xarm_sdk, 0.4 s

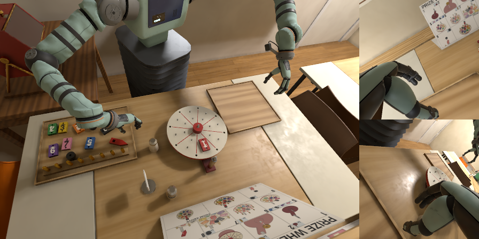R 389 -387 97, 1 1 -100, 14 99 1, 39, tips 13 13 105, 18 65 105, 3 65 105. L 622 192 192, -7 -29 -96, -97 25 -1, 58, tips 13 -4 105, 18 -75 105, 4 -75 105. Base. Camera 765 -479 706, -40 39 -83, 62 78 7
right.set_servo_cartesian([389.2, -386.7, 96.7, 179.3, 0.2, 172.2])
right.set_gripper_position(412)
right.move_thumb(12.6, 13.5, 104.6)
right.move_index(17.7, 65.2, 105.2)
right.move_middle(3.2, 65.1, 105.1)
left.set_servo_cartesian([622.3, 192.1, 192.1, -179.5, -17.1, -104.8])
left.set_gripper_position(615)
left.move_thumb(12.8, -3.8, 104.5)
left.move_index(17.6, -74.7, 105.2)
left.move_middle(3.7, -74.6, 105.4)
base.move(0.0, 0.0, 0.0)

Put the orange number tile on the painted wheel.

right.set_servo_cartesian([306.6, -461.0, 75.3, 179.9, -0.1, 177.1])
right.set_gripper_position(415)
right.move_thumb(12.5, 13.2, 104.6)
right.move_index(17.7, 64.9, 105.2)
right.move_middle(3.2, 65.1, 105.0)
left.set_servo_cartesian([622.5, 192.2, 191.9, -179.5, -17.1, -104.8])
left.set_gripper_position(617)
left.move_thumb(12.8, -3.8, 104.6)
left.move_index(17.6, -75.0, 105.3)
left.move_middle(3.7, -74.5, 105.4)
